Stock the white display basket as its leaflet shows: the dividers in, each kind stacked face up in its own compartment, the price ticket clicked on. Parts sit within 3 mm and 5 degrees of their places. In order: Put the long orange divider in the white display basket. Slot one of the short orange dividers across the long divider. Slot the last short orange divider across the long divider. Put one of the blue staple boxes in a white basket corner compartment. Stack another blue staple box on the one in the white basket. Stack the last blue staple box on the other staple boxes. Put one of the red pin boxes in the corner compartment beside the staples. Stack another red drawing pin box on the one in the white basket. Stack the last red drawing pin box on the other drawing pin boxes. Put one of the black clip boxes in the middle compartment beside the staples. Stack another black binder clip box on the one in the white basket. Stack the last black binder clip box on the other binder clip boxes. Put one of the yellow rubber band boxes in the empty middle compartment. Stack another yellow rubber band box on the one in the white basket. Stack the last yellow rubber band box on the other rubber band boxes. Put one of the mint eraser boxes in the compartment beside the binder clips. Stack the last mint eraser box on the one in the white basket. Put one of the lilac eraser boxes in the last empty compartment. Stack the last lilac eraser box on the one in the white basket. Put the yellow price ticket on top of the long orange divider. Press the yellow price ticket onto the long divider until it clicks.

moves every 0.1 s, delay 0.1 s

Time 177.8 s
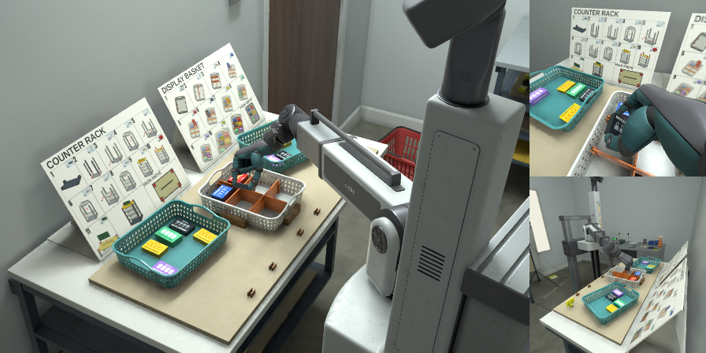C534 R486756618480583448413509548015t515521622i516571623m507532569r492528564l483531556e531711610

R499528499
R499520500
R500513501t502516496
R500506501
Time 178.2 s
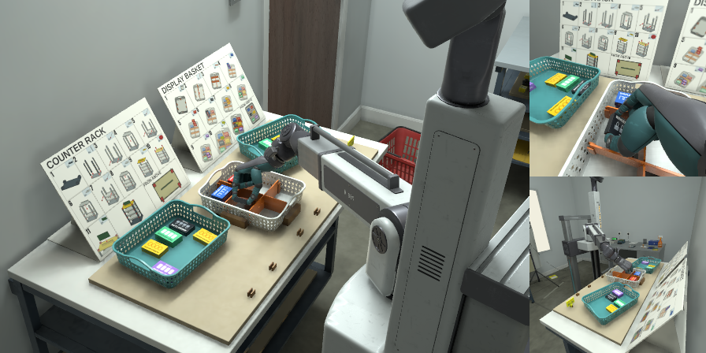C534 R486768618477584450415508553015t515521622i516571623m507532569r492528564l483531556e531721608

R500502500
hold
hold
Rt502513497i501488498
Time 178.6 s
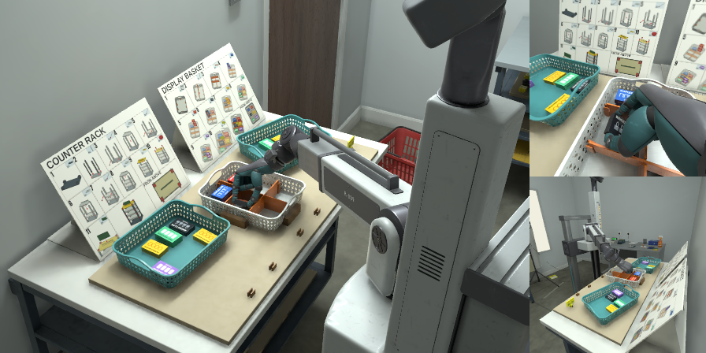C534 R486769618477584451415508553015t515521622i516571623m507532569r492528564l483531556e531722608

R499501501t500504499i500496499r500500499
R499502501t500499500i500501500r500500499
Rr499500500
R500501500t500499500r499500500
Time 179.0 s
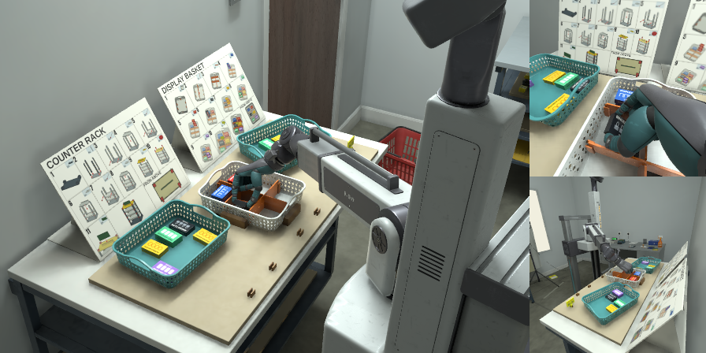C534 R486770618477584451415508553016t515521622i515572623m507532569r492528564l483531556e531723608

R500501500t500499500i501500500r500500499
Rt500498500i500502500r501500500
Rt500497500
hold
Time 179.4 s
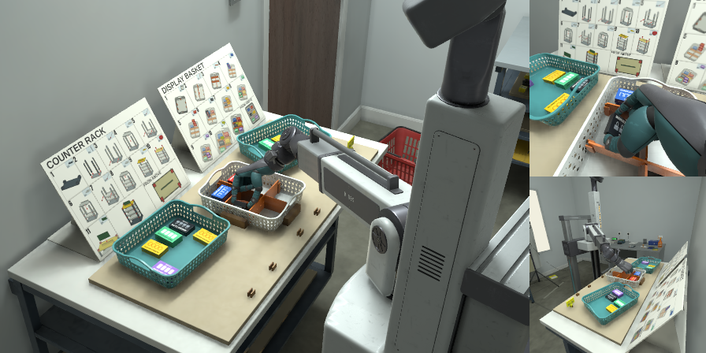C534 R486770618477584451415508553018t515519622i516573623m507532569r492528565l483531556e531723608

hold
Rt500497500
Ri500502500
R500499500
Rt499496500
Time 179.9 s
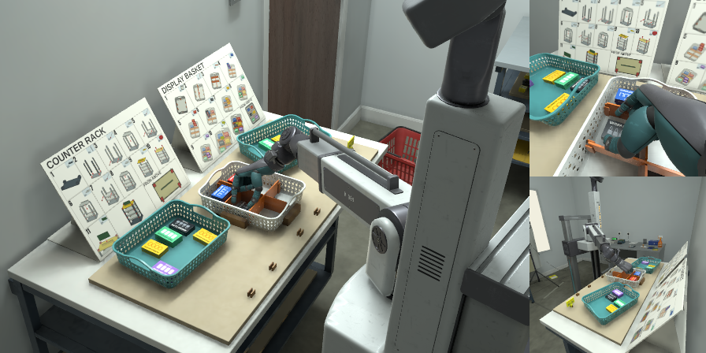C534 R486770618477584451415508553019t516519622i516574623m507532569r493528565l483531557e531723608

hold
R500500501
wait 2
R500494500
R499485501
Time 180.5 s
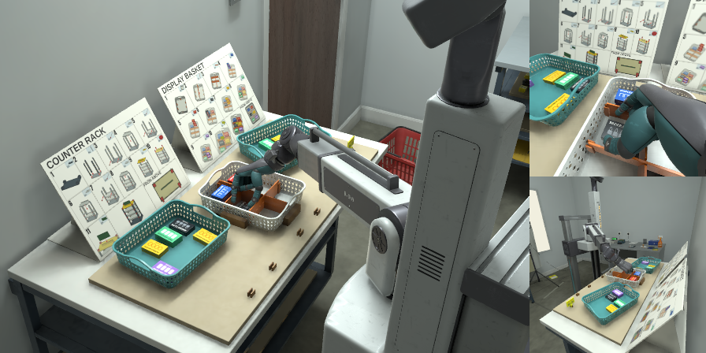C534 R486770618477584451415508553021t515518622i516575623m507532569r493528565l483531557e531723608

R499474501501498499500t500499500m500500503r499500502l500500502
R500467502502495498500t500503500m500502509r499500503
R501472504507486496500m499503513r499502506l499500508
R503482506513475494500t500503500m499502511r499502506l500499508
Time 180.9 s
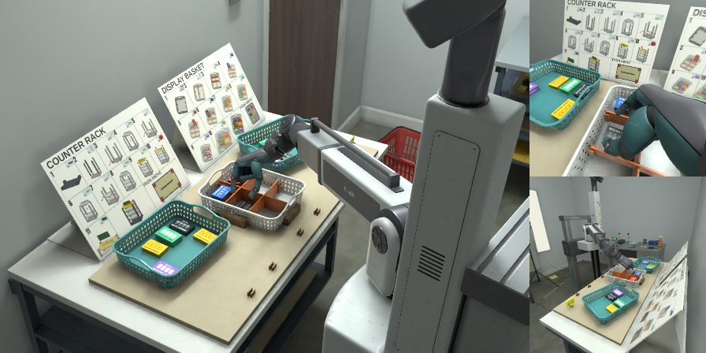C534 R486760618480585451414508550023t515516622i516576623m507532573r492528567l483531558e531713608

R504492508518466493500t500502500i499500500m500501503r500501504l500501509
R506499509521461494500m500501503r500501503l500502505
R507502509522460497500m500501503r500501503l500502505
R508503508521460500500m500501503r500501503l500501502
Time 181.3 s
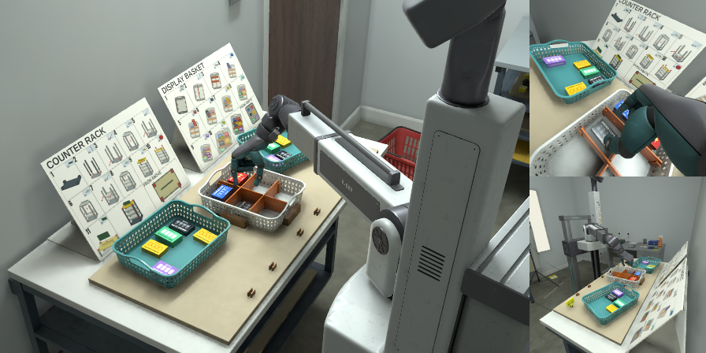C534 R489755622507596472401509508022t515519622i515576623m507534582r492530574l482531567e523704614

R508506507516464501500m500501503l500501502
R507507507510470501500m500501502r500500502l500500502
R504506506506479501500
R503505504503488500500
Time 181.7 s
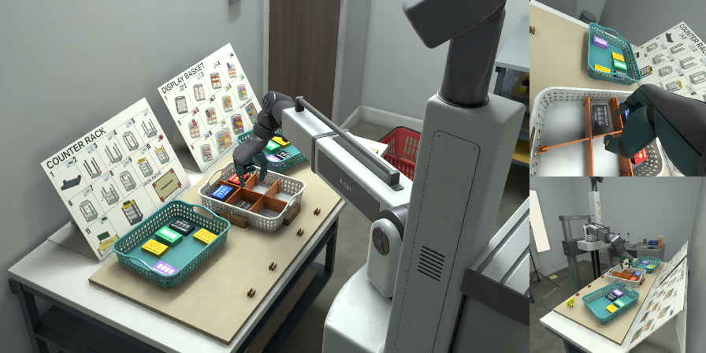C534 R493758626513599503410513458022t515519622i515576623m507536586r492531577l482532569e520703617

R502503502501494500500
R500501501
hold
hold
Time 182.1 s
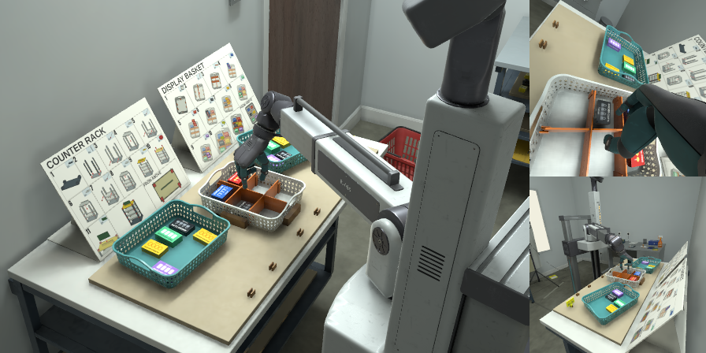C534 R494759627512599507416514448022t515519622i515576623m507536586r492531578l482532570e519704618

hold
Rt504502501i500502500m500501501
Rt527515499i500522497m499507514r499503505l500501502
Rt548536488i502543487m496548536r496522529l497506513
Rt548555471i507554475m494592524r493571537l487539531
Rt522564458i508542472m499601493r492596514l480573519
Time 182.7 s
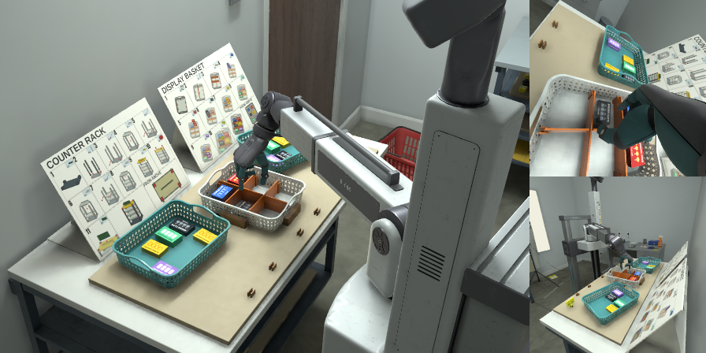C534 R494759627512599507415514448023t532526623i515589622m506540596r491533582l481533572e519704618

Rt494554460i509522481r495584486l482578495
Rt483532477i506508492l488551480
Rt488511494i504500499m501506495l496520484
Rt496496507i502493508m501486512r500496504l498503496
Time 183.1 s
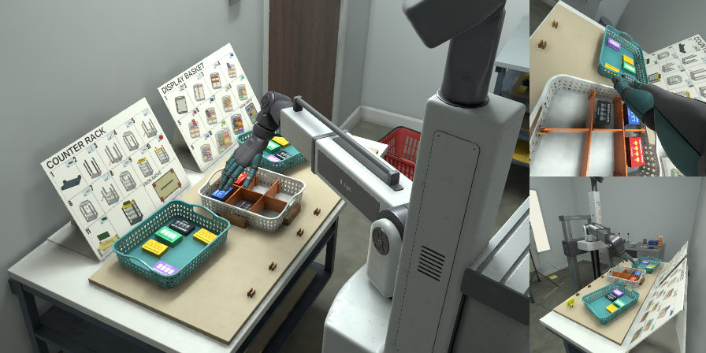C534 R494759627512599507415514448030t566597577i524639594m503645602r483632602l461609592e519704618

Rt493488514i503487513m501431524r503455523l501482514
Rt486483516i502477518m501392493r506408507l511442518
Rt478481515i502483512m501404465r508401469l519419493
Rt482489506r508434449l519432468
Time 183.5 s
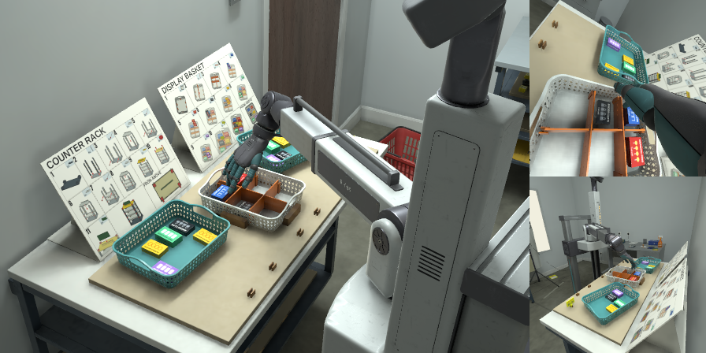C534 R494759627512599507415514448000t551592588i529626607m505581623r484592619l462597599e519704618

Ri500492504l514467468
Rt497498498m500496488
Rt499497501m500498492r500499497
R500502500t500497501m500499494r500500499l501499497
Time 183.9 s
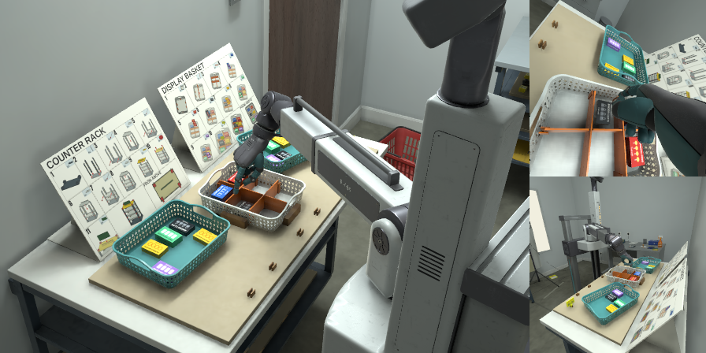C534 R494759627512599507415514448000t533581594i529612615m505530580r492526569l481530570e519704618

R500507500t500498501m500500497
R500512501t500499500
R499515501l501500497
R499517500
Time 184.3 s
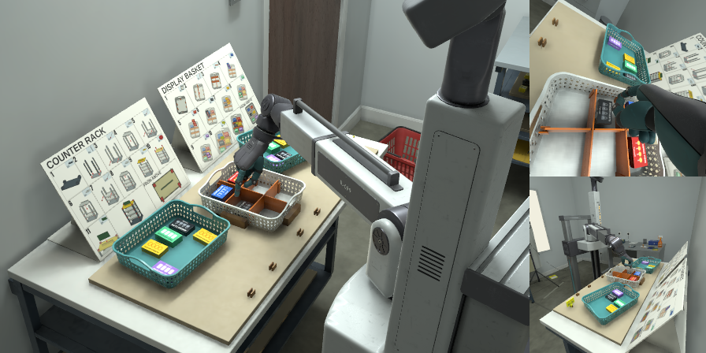C534 R494762627512599507415514448000t533578595i529610616m505529574r492526568l481529568e519707618

R500517500
R500517500l501500498
R500517500
R500515500l501500499
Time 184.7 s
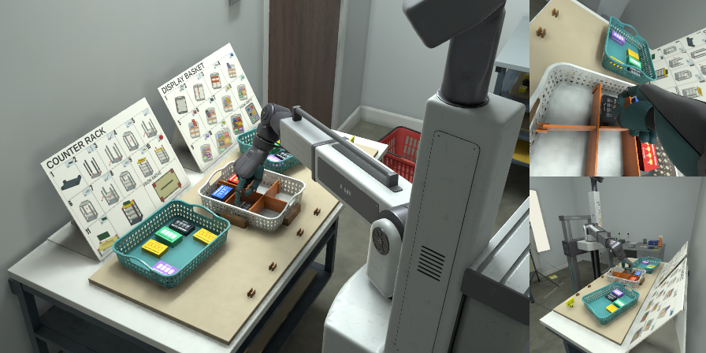C534 R494769627512599507415514448000t533578594i529610616m505529574r492526568l481529565e519713618

R499511501
R499507501
R500504500
hold
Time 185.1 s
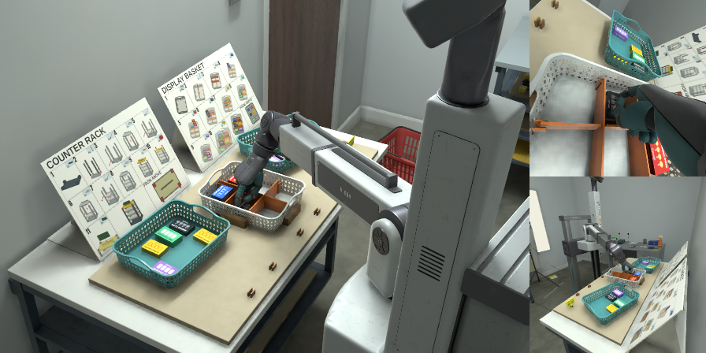C534 R494774627512599507415514448000t533578594i529610616m505529574r492526568l481529564e519717619

hold
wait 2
R500501501
R500501502
R501502502i500499501
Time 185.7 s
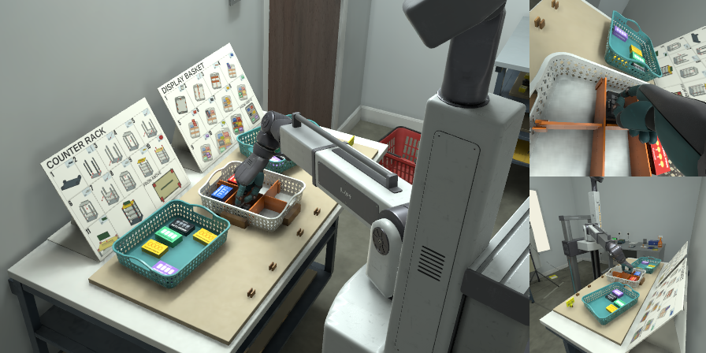C534 R494774627511599507415513448000t533578594i529611615m505529574r492526568l481529564e520717619

R501502502i500498501
hold
R500502502i500499500
Ri499497501
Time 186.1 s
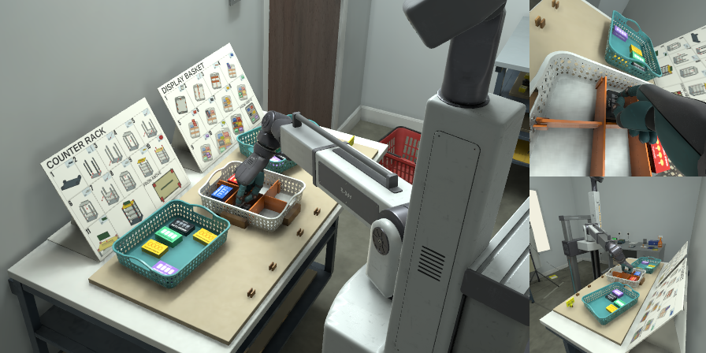C534 R494774627511599506415513448000t533578594i530612615m505529574r492526568l481529564e520718619

Ri499496502
R500500501i498495502
R500498501i498495502
R500495501i498495502
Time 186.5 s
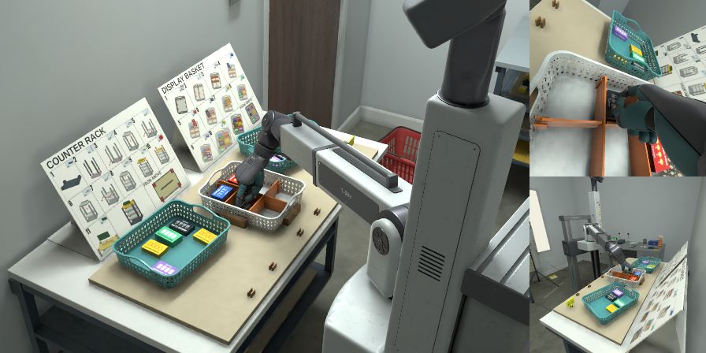C534 R494774628511599506415513448000t533578594i530612615m505529574r492526568l481529564e520717620

R500492500
R500494500i500501500
Ri501502499
Ri501502499
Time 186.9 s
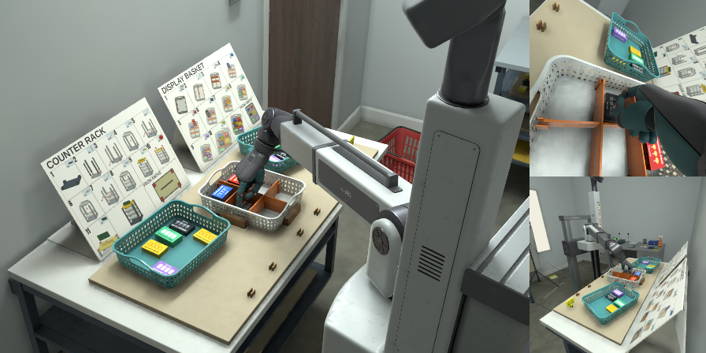C534 R494772628512599507415514448000t533578594i528609616m505529574r492526568l481529564e520715619

hold
R499499500i500501500
R499493500
R500485501
R500478501
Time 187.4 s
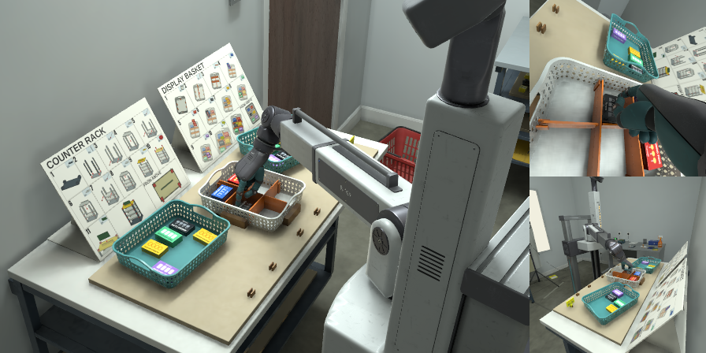C534 R494770628512599507415514448000t533578594i529610616m505529574r492526568l481529564e520714619

R500476500
R500479500
R500485501
R499492501
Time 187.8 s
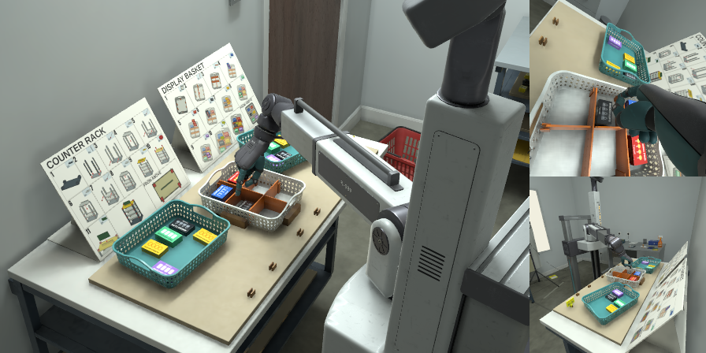C534 R494761628512599507415514448000t533578594i529610616m505529574r492526568l481529564e520706619

hold
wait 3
Rt500498502
Rt499483515i496498501m500501502r499500501
Rt494458527i491496502m501503506r499502504l501501501
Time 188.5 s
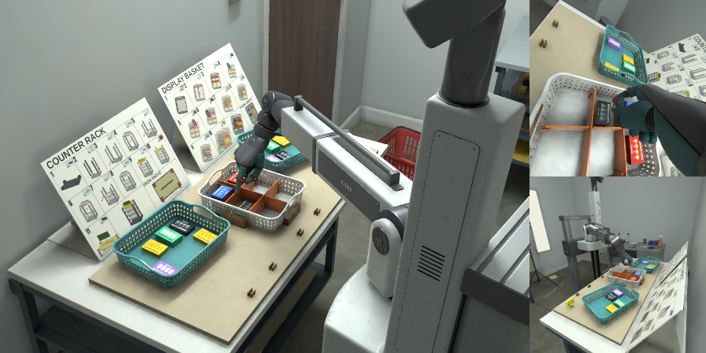C534 R494759628512599507415514448000t533578595i529610616m505529574r492526568l481529564e520704619

Rt488436526i491494502m501505509r500502504l501502503
Rt486434514i492495502m501503507r500504507l501502504
Rt487449502i495497501m500504506
Rm500503505l501501502
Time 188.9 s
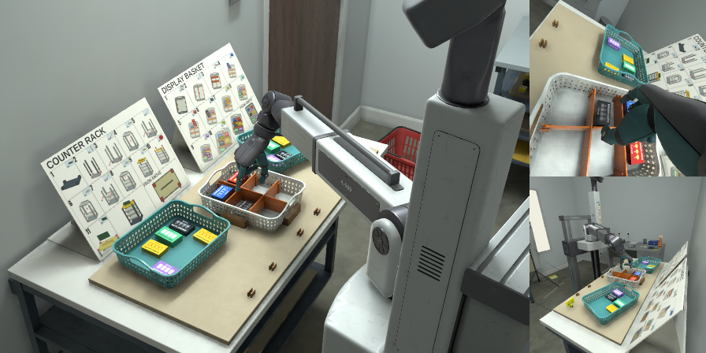C534 R494759628512599507415514448035t523518625i519605618m506533582r492528573l481530567e520704619

Rr499501502l501501502
Rr499501502l501501502
R499496500501501500500t500502499i500497501l501501502
R498490499501502500500t500507500i499494502
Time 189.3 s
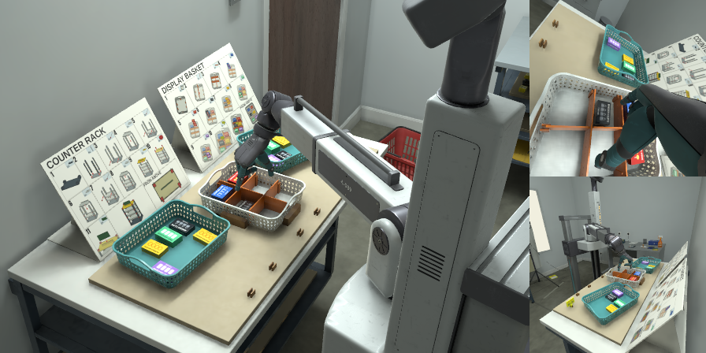C534 R494759628512599507415514448064t515490622i516604618m506536587r491531577l482531569e520704619

R493486496501510501500t500510500i499491503
R485485493502523502500t500511500i499490503
R477488489501535501500t500511500i500490502
R472495486500542501500t500511500i500490502
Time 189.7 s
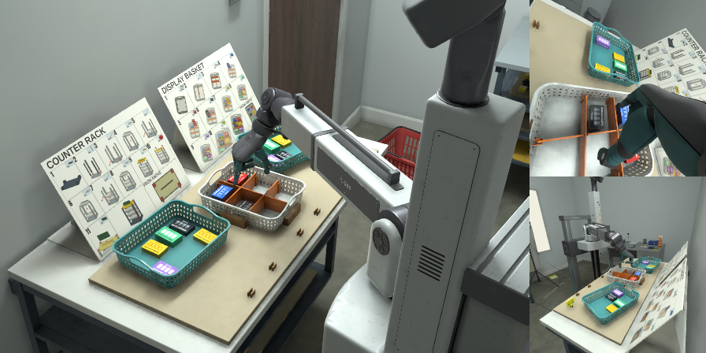C534 R492754627512599507410514459052t515498622i515596621m506536587r491531578l482532570e520700613

R469500484500545502500t500510500i500489501
R468502484500546503500t500507500i500490501
R469502484501547503500t500506500
R469502484502547502500t500504500i500495500
